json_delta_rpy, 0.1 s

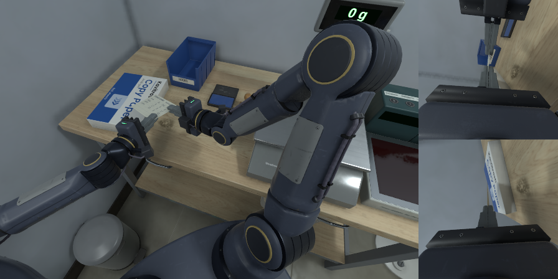R 524 -121 136, 86 45 -23, -25 -3 -97, 0. L 509 -53 138, 67 -72 -15, -25 -3 -97, 0. Camera 40 -31 607, 54 -25 -80, -42 -91 0

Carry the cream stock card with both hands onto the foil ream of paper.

{"right": {"position": {"x": 9.4, "y": 15.3, "z": -7.0}, "rotation": {"roll": -0.3, "pitch": -0.7, "yaw": 2.1}}, "left": {"position": {"x": 7.2, "y": 14.2, "z": -7.3}, "rotation": {"roll": 0.0, "pitch": -1.0, "yaw": 2.1}}}
